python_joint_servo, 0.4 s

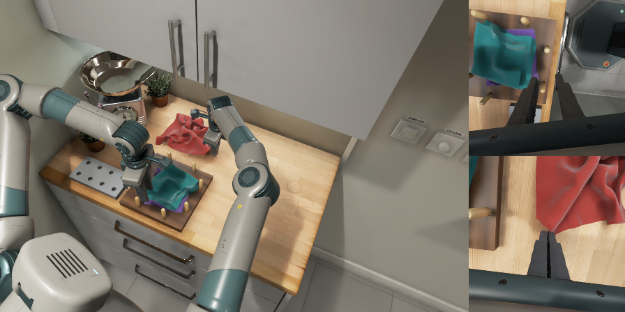R joints 104 -1 -115 51 -62 74 -45, 759 41 41, 5 9 -99, 100 1 5, 2. L joints 119 34 -95 126 -65 85 14, 439 117 161, 1 0 -100, -96 -26 0, 31. Torso joints 651. Base. Camera 17 -306 1092, 57 20 -79, 41 -91 6
right.servo_j([1.812, -0.013, -2.007, 0.891, -1.080, 1.296, -0.780])
right.gripper.move(0.002)
left.servo_j([2.075, 0.597, -1.665, 2.191, -1.129, 1.487, 0.252])
left.gripper.move(0.031)
torso.move(0.651)
base.move(0.000, 0.000, 0.000)

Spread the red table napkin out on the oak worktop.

right.servo_j([1.827, 0.122, -2.006, 0.984, -1.097, 1.283, -0.812])
right.gripper.move(0.003)
